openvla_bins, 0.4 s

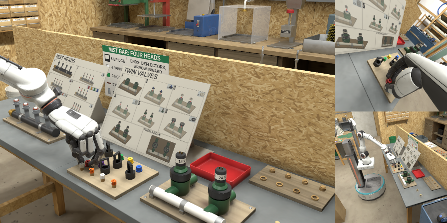R -265 157 1150, 4 94 35, 98 3 -19, 19, tips 22 46 176, 34 87 178, 9 87 178, -14 57 94, -31 56 85. Base. Camera 581, 0 -94 -35

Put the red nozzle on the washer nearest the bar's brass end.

128 128 128 128 128 128 20 128 131 128 128 124 128 128 124 128 128 128 128 128 128 128 128 128 128
